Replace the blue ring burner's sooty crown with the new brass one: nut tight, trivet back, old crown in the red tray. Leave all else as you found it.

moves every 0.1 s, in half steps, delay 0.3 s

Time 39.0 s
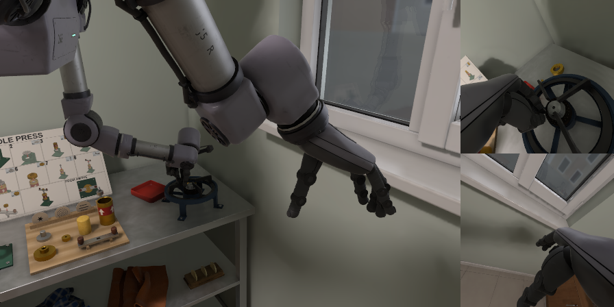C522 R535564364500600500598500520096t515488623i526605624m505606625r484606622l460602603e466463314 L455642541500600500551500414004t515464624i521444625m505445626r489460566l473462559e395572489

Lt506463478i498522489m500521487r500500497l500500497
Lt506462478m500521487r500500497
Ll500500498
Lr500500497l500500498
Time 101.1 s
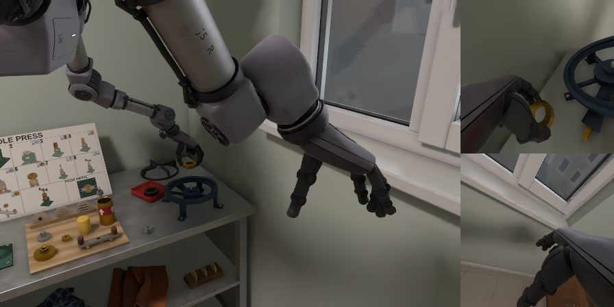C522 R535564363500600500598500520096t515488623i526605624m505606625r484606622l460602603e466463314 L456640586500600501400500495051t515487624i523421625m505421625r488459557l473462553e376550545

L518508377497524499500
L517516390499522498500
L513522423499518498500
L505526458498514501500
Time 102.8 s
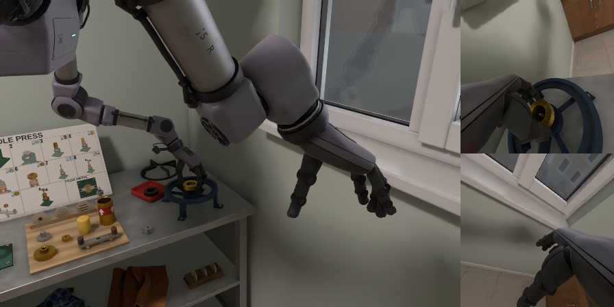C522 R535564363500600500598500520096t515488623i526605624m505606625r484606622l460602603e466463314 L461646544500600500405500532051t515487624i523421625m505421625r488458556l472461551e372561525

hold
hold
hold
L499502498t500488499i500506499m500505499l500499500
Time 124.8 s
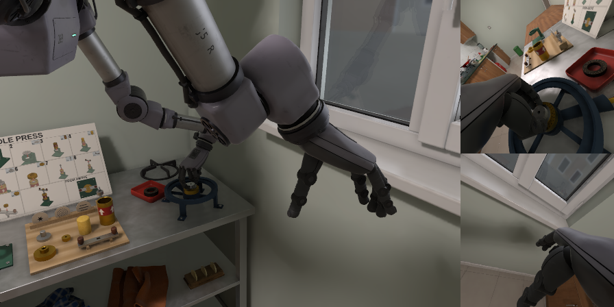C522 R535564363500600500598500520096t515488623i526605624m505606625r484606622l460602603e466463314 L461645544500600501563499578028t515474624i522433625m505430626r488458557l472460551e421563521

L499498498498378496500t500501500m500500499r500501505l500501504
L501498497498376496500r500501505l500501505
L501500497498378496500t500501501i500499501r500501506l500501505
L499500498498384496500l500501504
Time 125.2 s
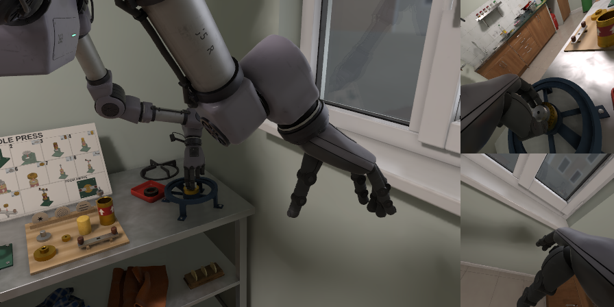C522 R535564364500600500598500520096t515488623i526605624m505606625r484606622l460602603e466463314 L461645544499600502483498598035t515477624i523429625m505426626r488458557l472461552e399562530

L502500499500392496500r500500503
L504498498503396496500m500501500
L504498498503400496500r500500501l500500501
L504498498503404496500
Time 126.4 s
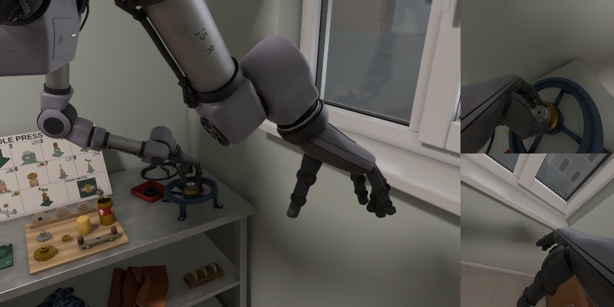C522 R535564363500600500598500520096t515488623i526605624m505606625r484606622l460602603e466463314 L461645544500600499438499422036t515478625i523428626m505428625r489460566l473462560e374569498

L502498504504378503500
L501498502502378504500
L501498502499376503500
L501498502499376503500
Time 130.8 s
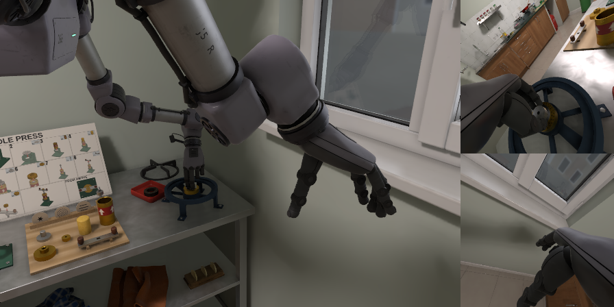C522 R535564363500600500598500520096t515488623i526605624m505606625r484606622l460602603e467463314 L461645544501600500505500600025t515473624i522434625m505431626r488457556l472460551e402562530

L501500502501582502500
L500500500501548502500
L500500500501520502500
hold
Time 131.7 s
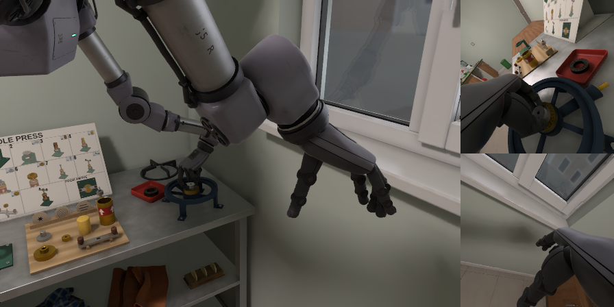C522 R535564363500600500598500520096t515488623i526605624m505606625r484606622l460602603e466463314 L461645544500600499584500554025t515473624i522435625m505432626r488457556l472460551e425563516

L500496500500456500500i500499500m500499500
L498498501500424500500t500501500i500499500m500498500
L498500501500398500500t500502500i500497500m500497500
L498500501499382498500t500504500i500495500m500496500r500501502l500501502
L499498498497378499500m500498500r500502506l501502505
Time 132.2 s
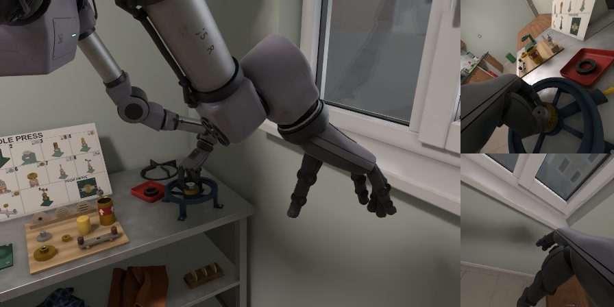C522 R535564363500600500598500520096t515488623i526605624m505606625r484606622l460602603e466463314 L461645544500600500575500566028t515475624i522433625m505431626r488457556l472460551e423563518

L499498498497376499500r500502508l501502506
L501500497498378496500m500501499r500502506l500501505
L499500498498376496500r500501504l500500504
L498500496498378496500
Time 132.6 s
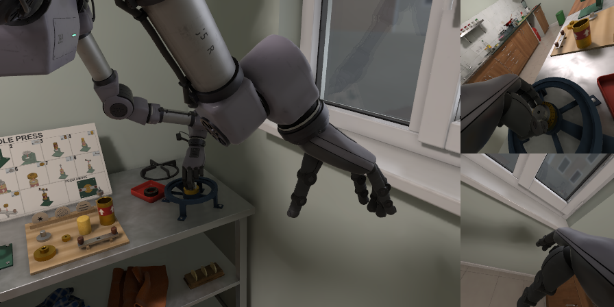C522 R535564364500600500598500520096t515488623i526605624m505606625r484606622l460602603e466463314 L461645545499600501506499600035t515478624i523429625m505427626r488458558l473461553e406563528

L501498497498384496500r500500502
L501498497501388497500
L502500499501396497500
L504500498503400496500
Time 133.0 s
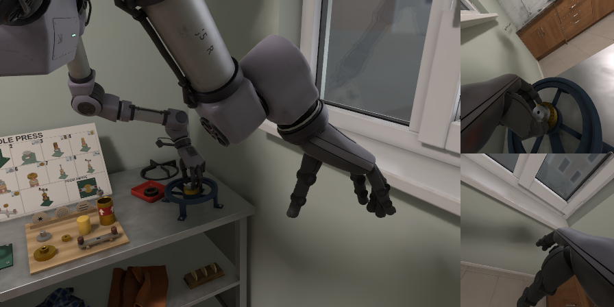C522 R535564364500600500598500520096t515488623i526605624m505606625r484606622l460602603e466463314 L461645544498600501428498569036t515479624i523428625m505428625r489460565l473462559e381561531

L504500498503404496500
L504498498504408498500
L502500499502406499500
L502500499502402499500
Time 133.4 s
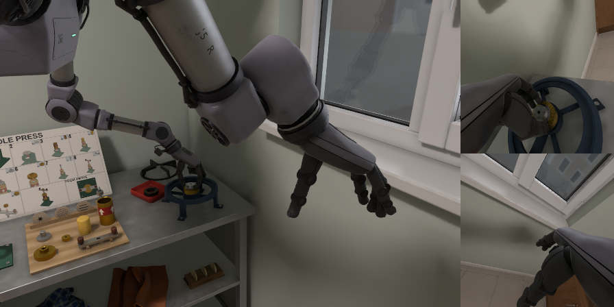C522 R535564363500600500598500520096t515488623i526605624m505606625r484606622l460602603e466463314 L461645544499600499400499499036t515479624i523428625m505428625r489460566l473462559e369564518

L502500499504392500500
L504500498504388500500
L504500500503382501500
L504498503503378501500
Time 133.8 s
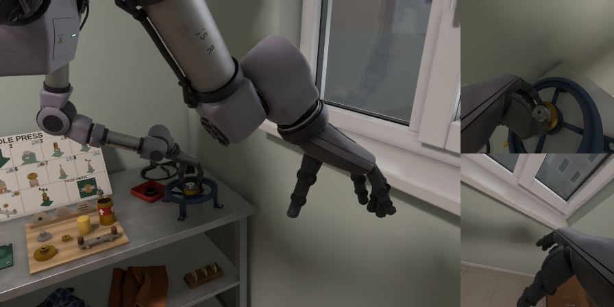C522 R535564364500600500598500520096t515488623i526605624m505606625r484606622l460602603e466463314 L461645544500600498423498436036t515479624i523428625m505428625r489460566l473462559e371568501

L504498503503376501500
L501498502501378502500
L501498502501376502500
L501498502500378504500
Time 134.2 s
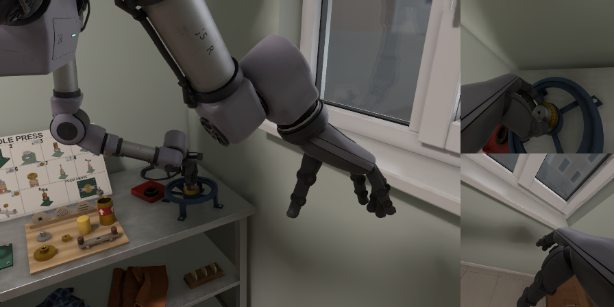C522 R535564363500600500598500520096t515488623i526605624m505606625r484606622l460602603e466463314 L461645544501600499495499400036t515479624i523428625m505428625r489460566l473462559e387572492

L500500500500376504500
L500500500499386503500
L498500501499402503500
L499498503499428503500
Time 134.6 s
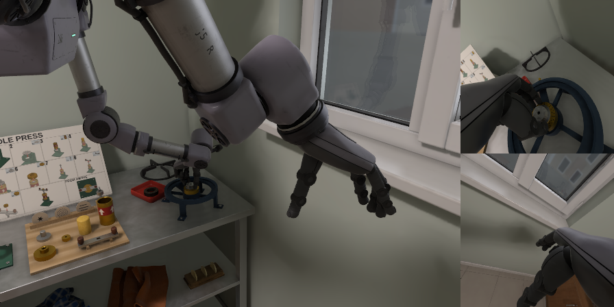C522 R535564363500600500598500520096t515488623i526605624m505606625r484606622l460602603e466463314 L461645544502600500574499433036t515479624i523428625m505428625r489460566l473462559e409571495

L500498500497464504500
hold
hold
hold
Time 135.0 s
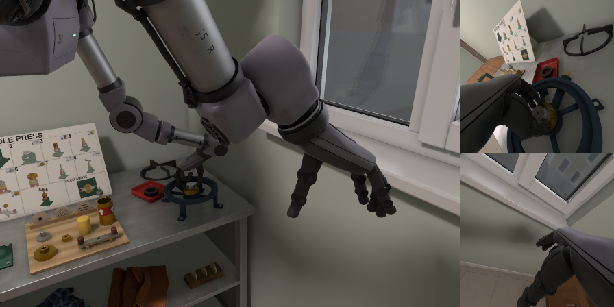C522 R535564364500600500598500520096t515488623i526605624m505606625r484606622l460602603e466463314 L461645545501600501600499495036t515479624i523428625m505428625r489460566l473462559e422567505

Lt500497500i500502500m500502500
Lt500493500i499506500m500506500
Lt500490500i499509500m500509500
L500500500502504499500t500495500i500505500m500504500
L500500500502522499500t501496499i500500499m500502499r500500499
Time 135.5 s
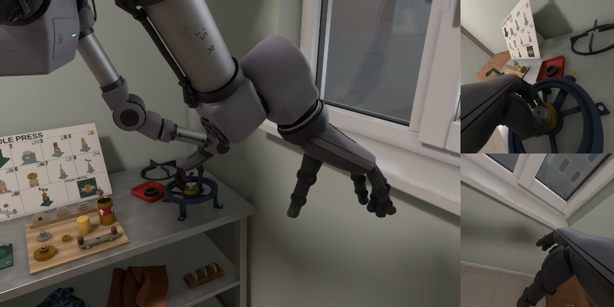C522 R535564363500600500598500520096t515488623i526605624m505606625r484606622l460602603e466463314 L461645545500600500600500501035t515478624i523428625m505428625r489460566l473462559e423566506

L500502500500546500500t502492498i500500499m500503498r500500497l500500498
L500502500500578500500t501488497i500504499m500507498
L501502497500606500500t500488497i500506499m500508498r500500497l500500497
L498502496500620500500t500488497m500510497r500500497
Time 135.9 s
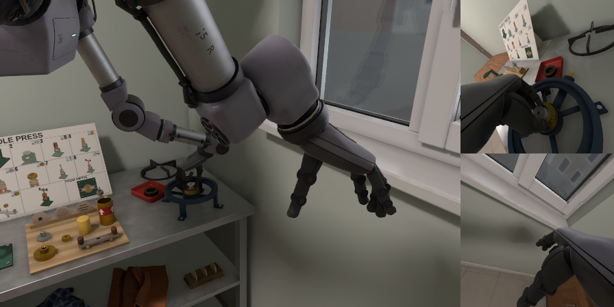C522 R535564364500600500598500520096t515488623i526605624m505606625r484606622l460602603e466463314 L461645545500600500600500494026t515474625i522434625m505431626r489460566l473462559e422567505

L498502496500624500500t500487496i500506498m500510496l500500498
L498502496500622500500t500485496m500511496r500500497l500500498
L496502497499622498500t500484495i500506498r500499497l500500498
L496502497499622498500t500483495m500511496l500499498
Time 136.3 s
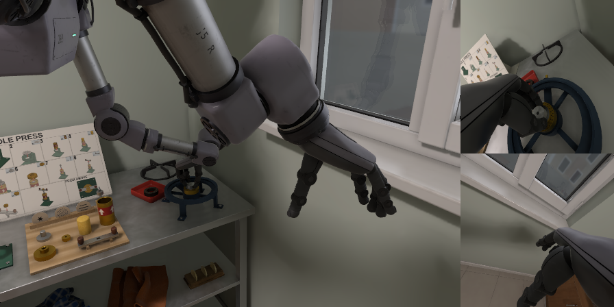C522 R535564363500600500598500520096t515488623i526605624m505606625r484606622l460602603e467463314 L462645545500600500574500432024t516472624i522435625m505431626r489460562l473462556e410571496

L495502498501624497500
L495502498499624498500t499483495r500499498l500499498
L496502500499620498500
L494502501499612498500
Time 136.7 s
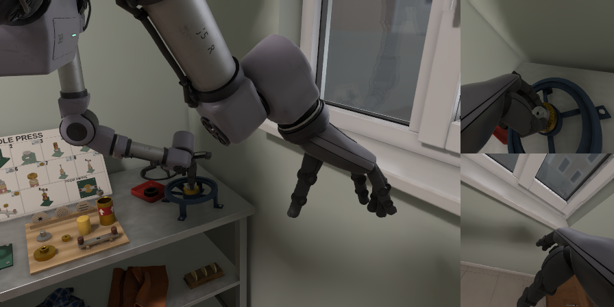C522 R535564363500600500598500520096t515488623i526605624m505606625r484606622l460602603e467463314 L462645544499600499496499400024t516472624i522436624m505431626r488459558l473462554e388572492

L495502503499600498500i500505499r500499499l500499499
L495502503500594500500
L495502504500592500500
L495502504498594501500
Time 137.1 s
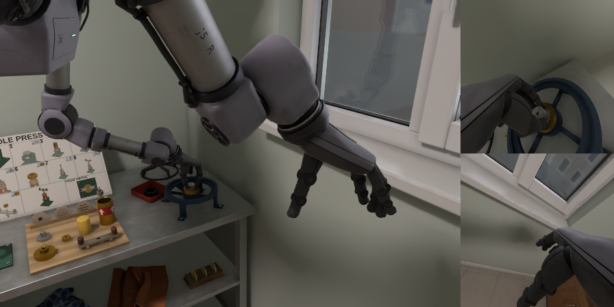C522 R535564363500600500598500520096t515488623i526605624m505606625r484606622l460602603e466463314 L462645544500600500422500437024t515472624i522436624m505431626r488458556l472461552e372568501

L497502504498598501500
L498502505498604501500
L498502505498610501500
L498502505498614501500
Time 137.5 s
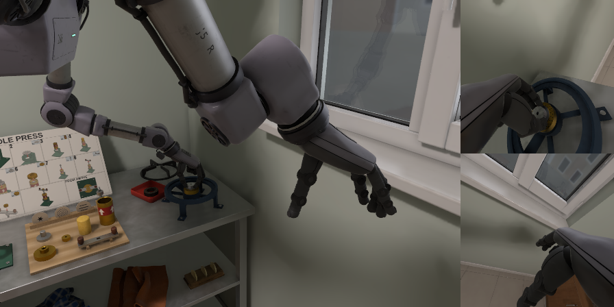C522 R535564363500600500598500520096t515488623i526605624m505606625r484606622l460602603e466463314 L461645543500600501400500500024t515472624i522436624m505431626r488458556l472460551e369564516

L500502504500620500500
L501502506500622500500
L503502505499622503500
L504502503501624502500
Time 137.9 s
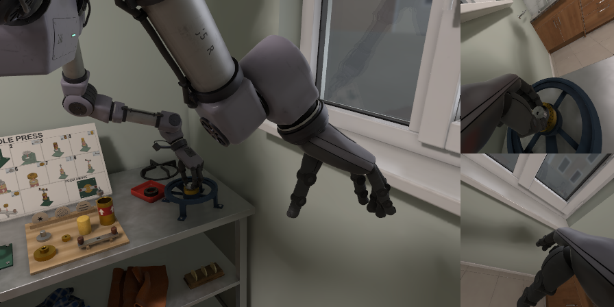C522 R535564363500600500598500520096t515488623i526605624m505606625r484606622l460602603e467463314 L460645544500600500428500570024t515472624i522436624m505431626r488458556l472460551e381561531

L504502503501624502500
L504502500501622502500
L504502500501612502500
L505502497501596502500m500513495r500499500
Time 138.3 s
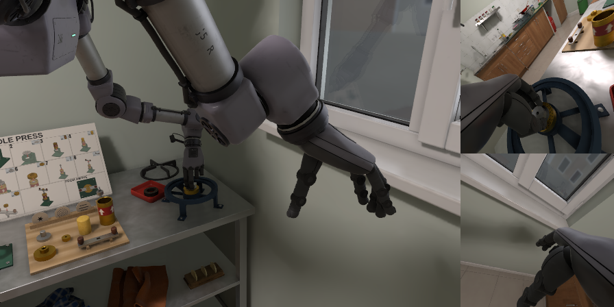C522 R535564364500600500598500520096t515488623i526605624m505606625r484606622l460602603e467463314 L460645544501600500508500600024t515472624i522435624m505431626r488458556l472460551e406562529

L503500496501564502500
L503500496501530502500
hold
hold
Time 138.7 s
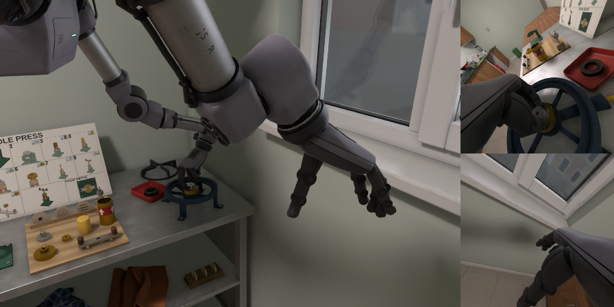C522 R535564364500600500598500520096t515488623i526605624m505606625r484606622l460602603e467463314 L460646545500600500577500564024t514472624i522436624m505431626r488457556l472460551e424563518

Lt500488497i500504499m500510497
L502500495499496498500t500496499i500501500m500503499
L502498495499478498500t500501500i500499500m500499500
L500498496500456500500
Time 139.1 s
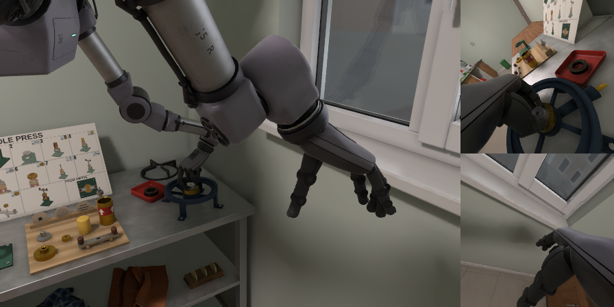C522 R535564364500600500598500520096t515488623i526605624m505606625r484606622l460602603e466463314 L461646545499600500585501553024t514472624i522436624m505431626r488457556l472460551e425563516

L499498498500424500500i500499500m500498500
L498500501500400500500t500500499m500498500
L498500501500388500500t500502500i500498500m500496500
L499500498499384498500t500504500i500496500
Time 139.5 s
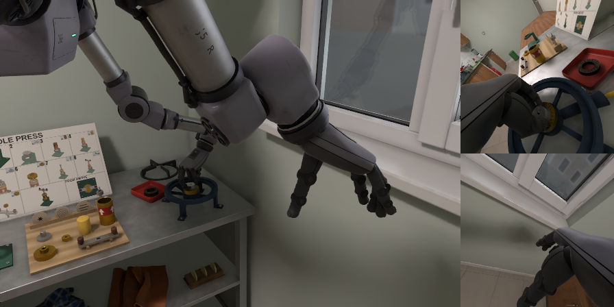C522 R535564363500600500598500520096t515488623i526605624m505606625r484606622l460602603e466463314 L461645544500600500571500571027t514474624i522434625m505430626r488457556l472460551e424563518

L499498498499384498500
L499498498499382498500m500500499r500502504l500501503
L499500498498384496500t501501500i500499500r500501505l500501504
L499500498498386496500i500499500r500501505l500501504
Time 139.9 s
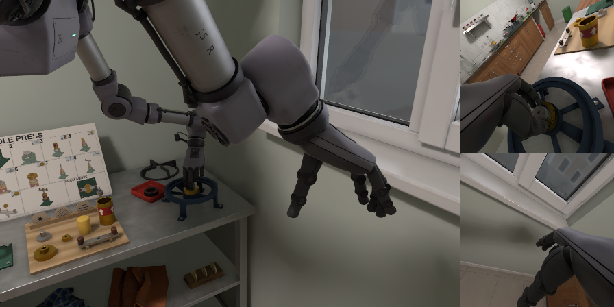C522 R535564363500600500598500520096t515488623i526605624m505606625r484606622l460602603e466463314 L461645544499600501500499600033t514477624i523430625m505426626r488457556l472460551e408563528

L499500498498384496500m500501500r500501505l500501504
L502500499501384497500r500501504l500501504
L501500497501390497500r500501504l500501503
L502500499503400496500i500499500
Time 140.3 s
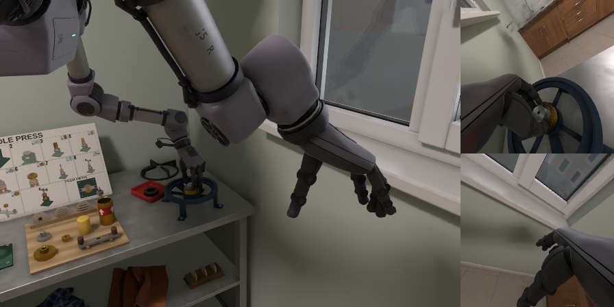C522 R535564364500600500598500520096t515488623i526605624m505606625r484606622l460602603e466463314 L461645544498600500426499567035t515478624i523429625m505427625r488458561l473461555e383561531

L502500499503404496500
L504498498503404496500
L504498498504402498500
L502500499503402501500
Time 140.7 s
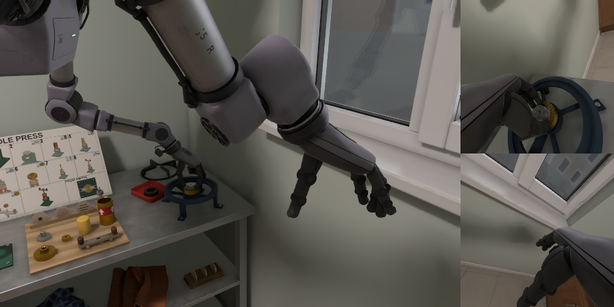C522 R535564363500600500598500520096t515488623i526605624m505606625r484606622l460602603e466463314 L461645544499600499400499497035t515478624i523428625m505428625r489460566l473462559e370563519

L502502499503400501500
L503500501504394500500
L503500501504390500500
L503500501503384501500
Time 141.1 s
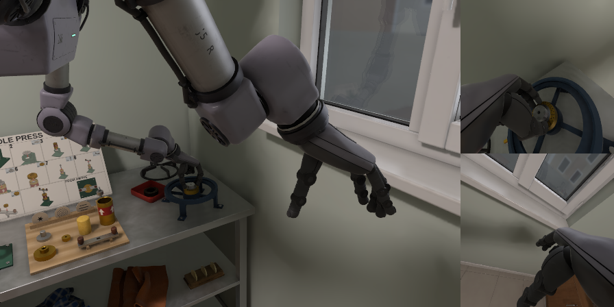C522 R535564363500600500598500520096t515488623i526605624m505606625r484606622l460602603e466463314 L461645544499600498426498433036t515478624i523427625m505428625r489460566l473462559e371568502

L503498501503384501500
L503498501501384502500
L501500502501386502500
L501500502502398504500
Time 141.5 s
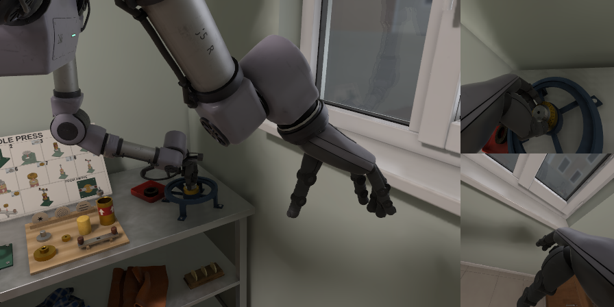C522 R535564363500600500598500520096t515488623i526605624m505606625r484606622l460602603e466463314 L461645544501600499495499400036t515478624i523427625m505428625r489460566l473462559e384572492

L501500502502420504500
L500500500500454504500
L498500501499482503500
hold
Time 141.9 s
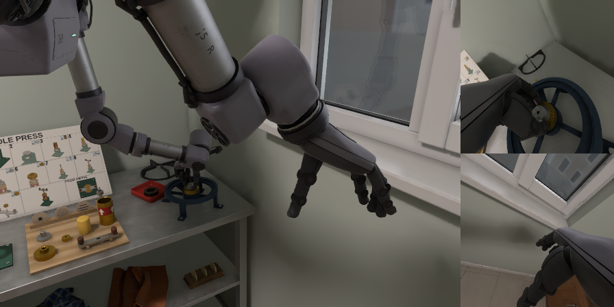C522 R535564363500600500598500520096t515488623i526605624m505606625r484606622l460602603e466463314 L462646544501600500565499424036t515478624i523427625m505428625r489460566l473462559e405572493

hold
Lt500497500i500502500m500503500
Lt500494500i499505500m500506500
Lt500491500i499508500m500509500
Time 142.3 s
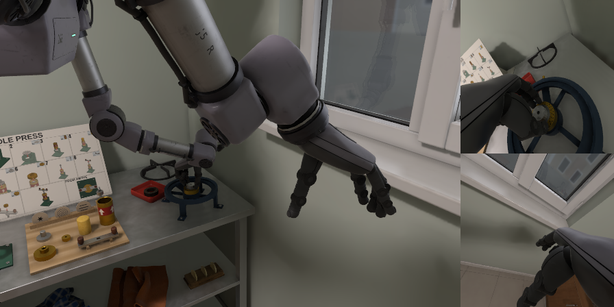C522 R535564363500600500598500520096t515488623i526605624m505606625r484606622l460602603e466463314 L461646544500600500575500434036t515478624i523427625m505428625r489460566l473462559e410571495

L500500500500504500500t500490500i499510500m500508500
L502500499500522500500t500497499i500502500m500503499
L502502499500544500500t501486495i500503498m500508496r500500498l500500499
L502502499499578498500t503476491i499508497m500513494r500500497l500500497
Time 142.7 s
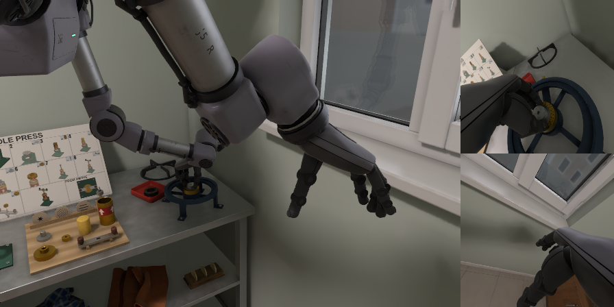C522 R535564363500600500598500520096t515488623i526605624m505606625r484606622l460602603e466463314 L461646545500600500574500433026t515474625i522434625m505431626r489460566l473462559e410571496

L502500499499604498500t502481494i500507498m500511495
L499500498499616498500t503480494i499508498m500513495r500500497
L500500500499620498500t503477492i499510497m500514494r500500497l500500498
L500500500499620498500t503475491i499511497m500516494l500500498
